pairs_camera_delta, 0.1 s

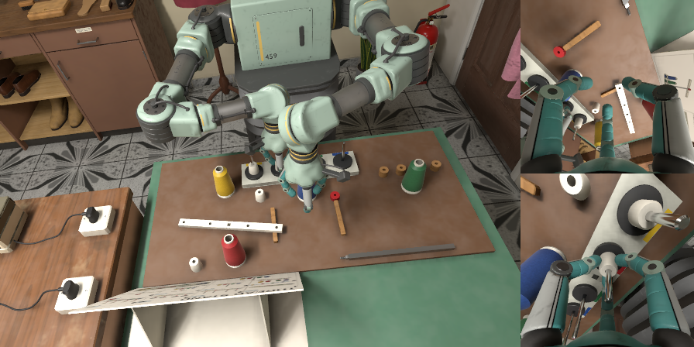R 59 -31 1089, 12 63 76, -5 -77 64, 24, tips 0 -18 146, 18 11 146, -17 10 146. L 109 55 880, 12 64 76, 5 76 -65, 50, tips 0 33 147, 29 -16 146, -28 -16 146. Base. Camera 878, -12 -64 -76

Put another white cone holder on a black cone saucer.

R: position x=-2 y=-10 z=-11 rotation rx=+0.0 ry=+0.0 rz=+0.0 grip=+4 thumb thumb_x=+0 thumb_y=-3 thumb_z=+0 index index_x=+3 index_y=+1 index_z=+0 middle middle_x=-3 middle_y=+1 middle_z=+0 | L: position x=+0 y=+0 z=+0 rotation rx=+0.1 ry=+0.1 rz=-0.1 grip=+1 thumb thumb_x=+0 thumb_y=+0 thumb_z=+0 index index_x=+0 index_y=+0 index_z=+0 middle middle_x=+0 middle_y=+0 middle_z=+0 | base forward=+0 left=+0 turn_left=+0.0
